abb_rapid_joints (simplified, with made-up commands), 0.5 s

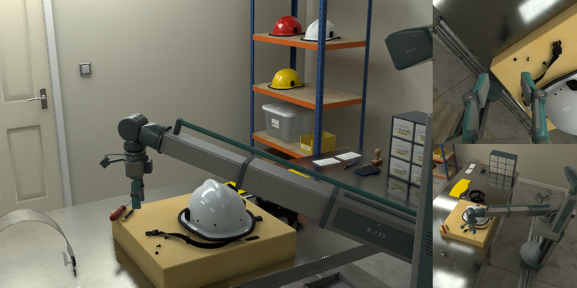R joints -41 107 221 221 0 -107 -17, 698 570 298, 0 0 -100, 85 -52 0, 48. Torso joints 675. Camera -733 1083 937, 84 -46 -30, -48 -87 -2
MoveAbsJ [-41.3,106.8,221.2,221.2,0.3,-106.9,-17.0], v10, fine, tool0;
g_MoveTo 48.2;
Set_torso [674.6];

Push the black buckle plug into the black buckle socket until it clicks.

MoveAbsJ [-32.8,102.9,227.1,227.1,-0.1,-102.8,-39.7], v300, fine, tool0;
